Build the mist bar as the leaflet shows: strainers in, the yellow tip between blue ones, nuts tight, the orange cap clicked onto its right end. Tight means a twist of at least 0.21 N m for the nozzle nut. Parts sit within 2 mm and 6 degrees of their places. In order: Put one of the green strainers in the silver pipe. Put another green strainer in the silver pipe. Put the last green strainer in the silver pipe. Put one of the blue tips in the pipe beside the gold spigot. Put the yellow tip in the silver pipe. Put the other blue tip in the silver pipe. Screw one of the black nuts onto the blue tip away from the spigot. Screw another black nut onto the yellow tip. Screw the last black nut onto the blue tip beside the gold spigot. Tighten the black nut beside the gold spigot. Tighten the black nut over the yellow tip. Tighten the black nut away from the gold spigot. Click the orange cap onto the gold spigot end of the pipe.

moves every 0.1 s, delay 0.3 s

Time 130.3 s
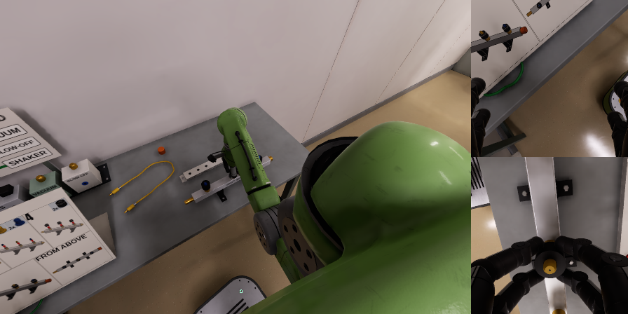C552 R498660358500600500466500594010t518488646i518513647m482513647r482488646e525616288 L366661230497579561597518481126t518574647i518426647m482426647r482574647e441628209 E463552

R501499500500559500500e500500500
R502499499501559500500t500501500i500498500r500501500e500500500
R501499499501559500500t500501500i500499500m500499500e500499499
R501499499500547500500r500501500
R501499499500524500500
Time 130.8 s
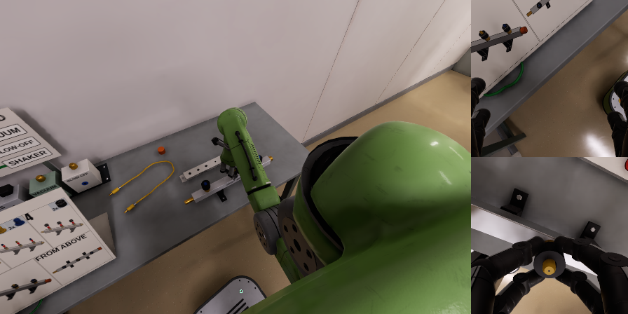C552 R498660358500600500564500577009t519488646i518513646m482512646r482488646e525616288 L366661229497579561597518481126t518574647i518426647m482426647r482574647e441628208 E463552

Rt500501500
Rm500499500
hold
Ri500499500m500500499r500501500
Rt500500499i500499500m500500499r500501500
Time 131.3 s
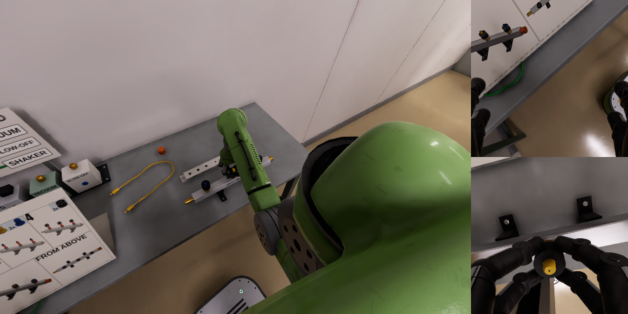C552 R498660358500600500594500534009t519487647i518513647m482513647r482488647e525615288 L366661229497579561597518481126t518574647i518426647m482426647r482574647e441628208 E463552

Rt500499500i500501500m500501500r500499500
Rt500498500i500502500m500502500r500498500
Rt500497500i500503500m500503500r500497500
Rt500496500i500504500m500504500r500496500
Rt500495500i500506500m500505500r500494500
Rt500497500i500504500m500503500r500496500
R501500500i500502500
hold
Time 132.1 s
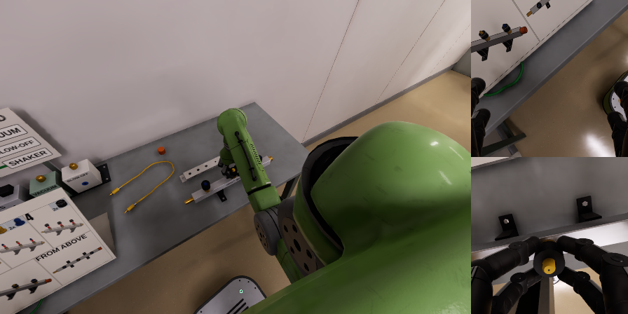C552 R498660358500600500594500535017t519484647i518516647m482516646r482484647e525615288 L366661230497579561597518481126t518574647i518426647m482426647r482574647e441628209 E463552

R501500499500488500500
R501499499500467500500
R501499499500451500500e499511503 Le500499500
R501500499500444500500
R501500500500443500500
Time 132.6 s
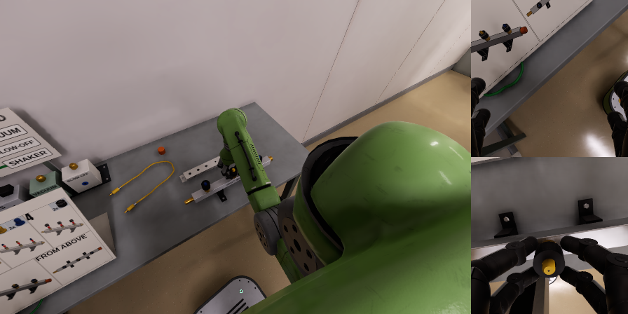C552 R498661358501600500589499545022t519481647i518519647m482518646r482481647e525615288 L366661230497579561597518481126t518574647i518426647m482426647r482574647e441628209 E463552

R501499500499443500500e500500501
R501500499499444500500e500497500
R501499499500443500500
R501500499500443500500e500502500
R501499500500443500500e500499500
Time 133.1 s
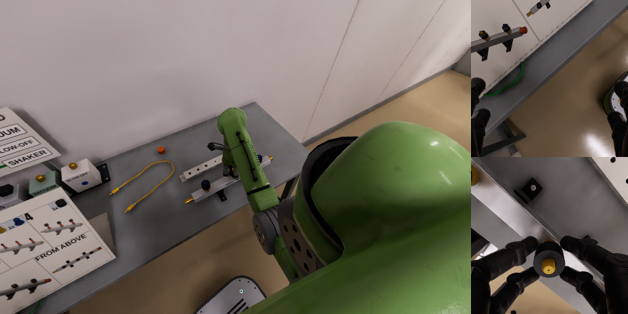C552 R498660358500600500512500599022t519481647i518519647m482518646r482481647e525619289 L366661230497579561597518481126t518574647i518426647m482426647r482574647e441627208 E463552

R501500499499443500500e500496500 Le500500500
R501500499500443500500
R501499499500443500500
R501500499500443500500
R501500500500443500500
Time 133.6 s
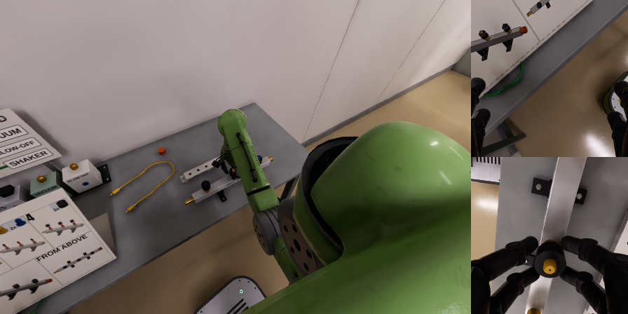C552 R498661358500600500422500563022t519481647i518519647m482518646r482481647e525620289 L366662230497579561597518481126t518574647i518426647m482426647r482574647e441628209 E463552

R501499500500443500500
R501499499500444500500
R501500499500443500500
R501500499500443500500
R501499500500443500500
